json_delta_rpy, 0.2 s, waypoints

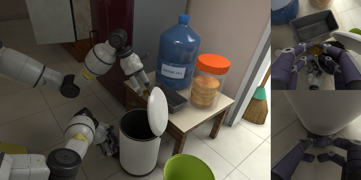R 801 112 38, 56 -16 -81, -28 -96 0, 0, tips 0 2 233, 29 18 173, -29 18 173, -29 -18 173. L 980 183 465, 44 -17 -88, -1 -98 19, 19, tips 30 21 234, 29 -23 235, -29 -22 233, -29 24 234. Camera 726 -705 1112, 18 80 -58, 98 -19 5

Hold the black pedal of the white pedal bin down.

{"right": {"position": {"x": -1.4, "y": -1.9, "z": -8.7}, "rotation": {"roll": 0.1, "pitch": 0.4, "yaw": 0.0}, "thumb": {"thumb_x": -2.0, "thumb_y": -9.0, "thumb_z": 2.0}, "index": {"index_x": 0.0, "index_y": -0.1, "index_z": -0.2}, "middle": {"middle_x": 0.0, "middle_y": 0.1, "middle_z": -0.1}, "ring": {"ring_x": 0.0, "ring_y": -0.1, "ring_z": -0.1}}, "left": {"position": {"x": -21.8, "y": -40.8, "z": -18.1}, "rotation": {"roll": 0.1, "pitch": 0.3, "yaw": 0.0}, "grip": 0.02, "thumb": {"thumb_x": -0.2, "thumb_y": -4.2, "thumb_z": -1.5}, "index": {"index_x": 0.0, "index_y": 9.8, "index_z": -3.5}, "middle": {"middle_x": 0.0, "middle_y": 5.7, "middle_z": -1.7}, "ring": {"ring_x": 0.0, "ring_y": -9.0, "ring_z": -2.5}}}
